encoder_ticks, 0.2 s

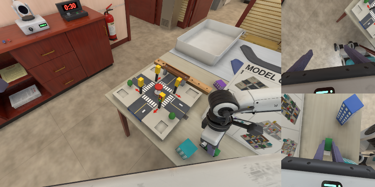R joints 91 64 -126 134 -102 83 35, 210 -317 828, -30 -22 -93, -59 81 0, 25. L joints -7 123 31 113 129 -95 36, 341 334 1163, 0 0 -100, 0 -100 0, 128. Torso joints 385. Base. Camera 144 -9 1346, 60 -8 -80, -13 -99 0
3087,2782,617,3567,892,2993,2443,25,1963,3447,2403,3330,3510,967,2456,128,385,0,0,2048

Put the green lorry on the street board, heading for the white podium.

3096,2784,623,3573,903,3002,2442,0,1964,3446,2402,3330,3510,967,2456,128,385,0,0,2048
